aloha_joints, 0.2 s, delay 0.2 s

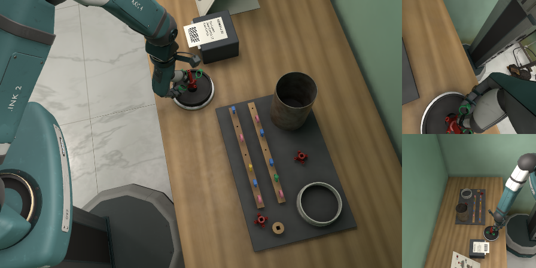R joints -45 55 104 30 -162, 401 305 66, 45 18 -87, -77 -41 -48, 13, tips 14 27 125, 21 56 126, 4 54 125. Torso joints 791. Base. Camera 418 -187 945, 1 36 -93, 97 -22 -8
[-0.784, 0.958, 1.807, 0.525, -2.819, 0.13, 0.014, 0.027, 0.125, 0.021, 0.056, 0.126, 0.004, 0.054, 0.125, 0.791, 0.000, 0.000, 0.000]

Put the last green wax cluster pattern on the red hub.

[-0.789, 0.925, 1.849, 0.515, -2.818, 0.23, 0.015, 0.028, 0.125, 0.024, 0.066, 0.126, 0.006, 0.065, 0.125, 0.791, 0.000, 0.000, 0.001]
